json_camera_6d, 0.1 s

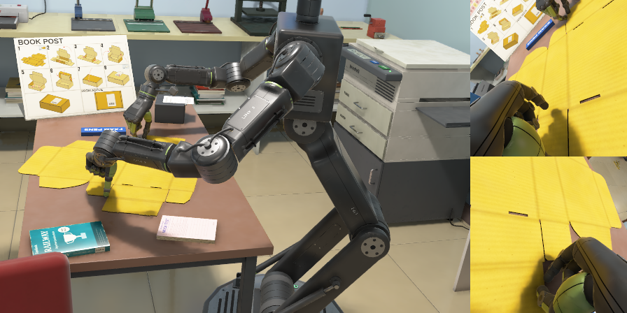R -323 -66 1944, 1 85 52, -63 41 -66, 0, tips 19 37 119, 17 59 120, 6 45 63, -10 42 56, -22 42 51. L -368 75 1588, -22 82 53, 27 57 -78, 53, tips 16 0 124, 15 -91 125, 6 -43 74, -10 -40 67, -21 -39 59. Base. Camera 762, 8 -91 -40
{"right": {"position": [-0.323, -0.066, 1.944], "rotation": [0.777, 0.324, -0.540, -0.630, 0.409, -0.660], "gripper": 0.000, "thumb": [0.019, 0.037, 0.119], "index": [0.017, 0.059, 0.120], "middle": [0.006, 0.045, 0.063], "ring": [-0.010, 0.042, 0.056], "little": [-0.022, 0.042, 0.051]}, "left": {"position": [-0.368, 0.075, 1.588], "rotation": [0.937, 0.034, 0.346, 0.267, 0.570, -0.777], "gripper": 0.053, "thumb": [0.016, 0.000, 0.124], "index": [0.015, -0.091, 0.125], "middle": [0.006, -0.043, 0.074], "ring": [-0.010, -0.040, 0.067], "little": [-0.021, -0.039, 0.059]}, "base": [0.000, 0.000, 0.000]}

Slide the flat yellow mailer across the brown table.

{"right": {"position": [-0.315, -0.071, 1.959], "rotation": [0.820, 0.293, -0.492, -0.572, 0.456, -0.681], "gripper": 0.000, "thumb": [0.018, 0.039, 0.119], "index": [0.017, 0.056, 0.120], "middle": [0.006, 0.045, 0.063], "ring": [-0.011, 0.043, 0.055], "little": [-0.021, 0.041, 0.051]}, "left": {"position": [-0.362, 0.063, 1.591], "rotation": [0.946, 0.019, 0.324, 0.254, 0.578, -0.775], "gripper": 0.049, "thumb": [0.021, -0.003, 0.125], "index": [0.015, -0.091, 0.125], "middle": [0.006, -0.043, 0.075], "ring": [-0.010, -0.040, 0.067], "little": [-0.021, -0.039, 0.059]}, "base": [0.000, 0.000, 0.000]}
